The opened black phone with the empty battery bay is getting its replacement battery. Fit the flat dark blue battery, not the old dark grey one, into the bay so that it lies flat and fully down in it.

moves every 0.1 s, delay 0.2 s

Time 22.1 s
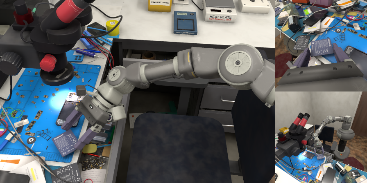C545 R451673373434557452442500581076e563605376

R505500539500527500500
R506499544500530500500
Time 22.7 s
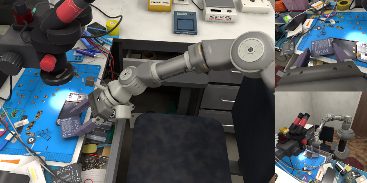C545 R452673389420557480475500597076e571599381

R506499530501521500500
R505500520500514500500
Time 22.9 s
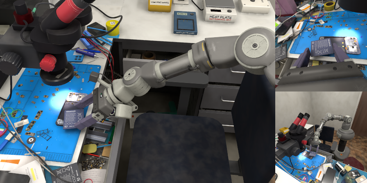C545 R453673396418557493492501600076e573597382

R503500512500508500500
hold
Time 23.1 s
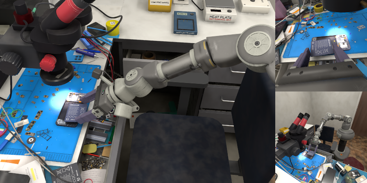C545 R454672401418557504506500600076e574596382

hold
hold
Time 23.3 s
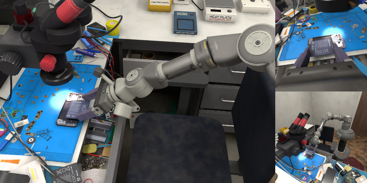C545 R455673404418557509511500599076e574596382

hold
R495501501500500497500
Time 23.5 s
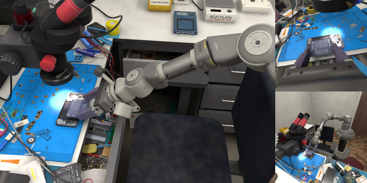C545 R455673404418557510513500599076e574596382

R490502502500501495500
R486502503499502493500
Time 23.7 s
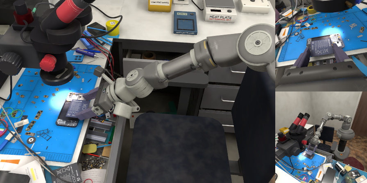C545 R455673404418557510513500599076e574596382

R485500503499502493500
R487500503
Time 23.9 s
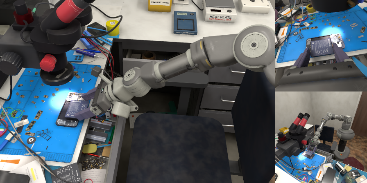C545 R453673405420559510513500599076e571595380

R490500502500501497500
R493502502
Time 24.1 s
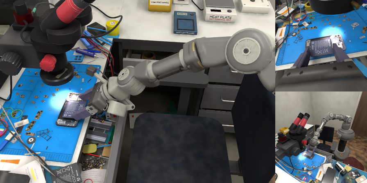C545 R451674405423562510514501599076e565593375

R496504501
R497504500
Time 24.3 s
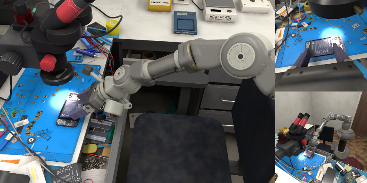C545 R450674406424564511514501599076e562593372

R498504500500500500510
hold
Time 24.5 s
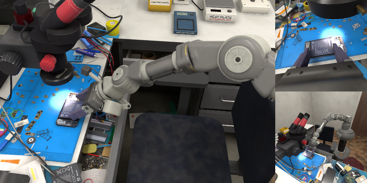C545 R449675406424564511514500599076e560593370

hold
hold
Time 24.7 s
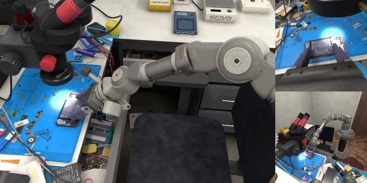C545 R448675406424564511514500599076e560594370

hold
R501497500
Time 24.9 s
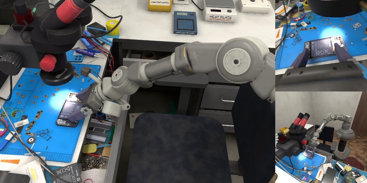C545 R448675406424564511514500599086e560595370

R500495500501500500460
R496494500501500502460
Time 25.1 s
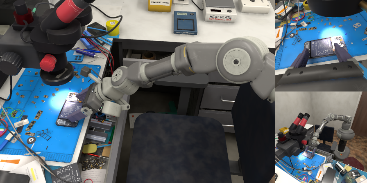C545 R448675406424564511514500599086e560595370

R493495501501500504460
hold
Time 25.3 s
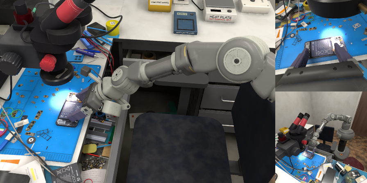C545 R448675406424564511514500599086e560594370

R496498501501500503462
hold
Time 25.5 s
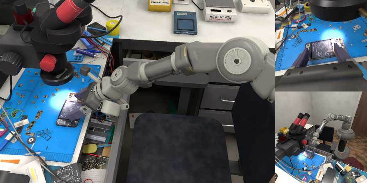C545 R447674406423562511514500599071e560595370

hold
hold
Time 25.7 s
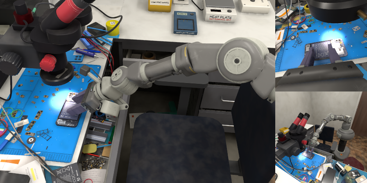C545 R447674406422561512514500599046e560596371

hold
hold
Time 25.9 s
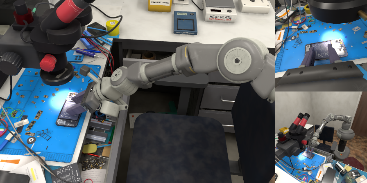C545 R446674406421561512514499599044e561596372

hold
R500502500
R500504500
R500506500
R501505500
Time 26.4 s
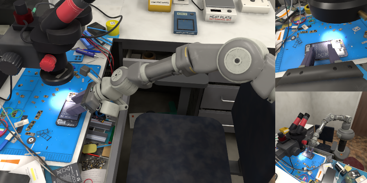C545 R446674406421561512514499599044e561596372

R501504500
hold
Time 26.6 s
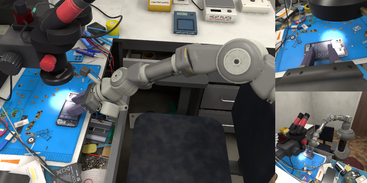C545 R446675406421561512514499599044e560597372

hold
R504493499500499500503
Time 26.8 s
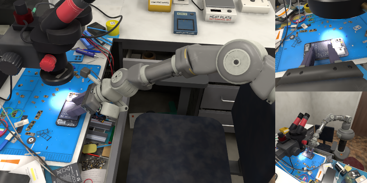C545 R446676406421561512514499599044e561598372

R509484498500499500522
R523474497
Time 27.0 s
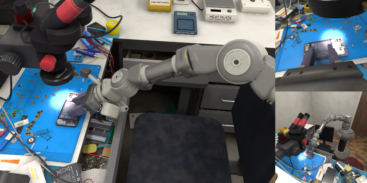C545 R446676406421561512514499599044e561598372

R537468495500500500540
R547467493499500500538
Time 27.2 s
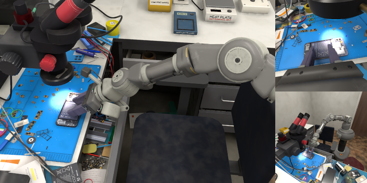C545 R447674406421561511514500599044e562596373

R550467492499500500524
R543472492
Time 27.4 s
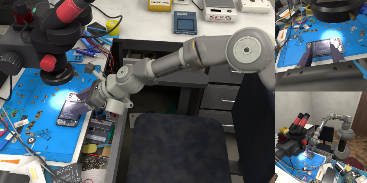C545 R452670406421560512514499599070e567590375

R533479494500499499500
R520488496
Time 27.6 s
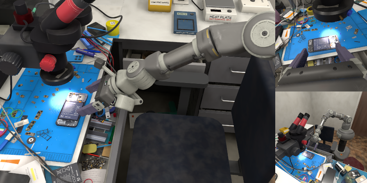C545 R460664405421560512515500599094e575584379

R510494498
hold
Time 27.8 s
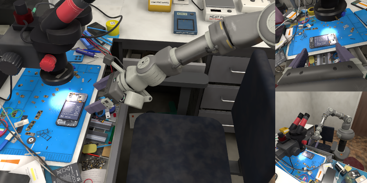C545 R466660403421560512514500599094e581579380

hold
hold
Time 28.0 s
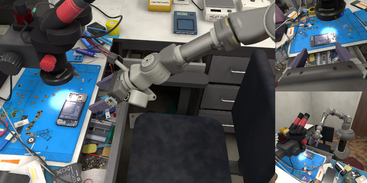C545 R468659403421561511514500599094e583577380

hold
hold
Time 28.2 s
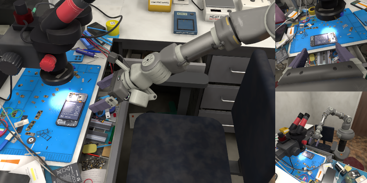C545 R468659403421561511514500599094e583577380

hold
hold
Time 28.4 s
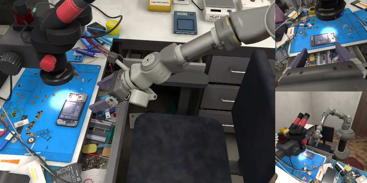C545 R468659403422561511514500599094e583577380

hold
hold
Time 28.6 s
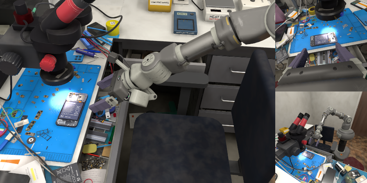C545 R468659403422561511514500599094e583577380

hold
hold
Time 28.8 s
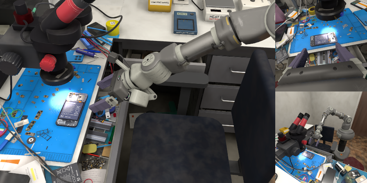C545 R468659403422561511514500599094e583577380

done
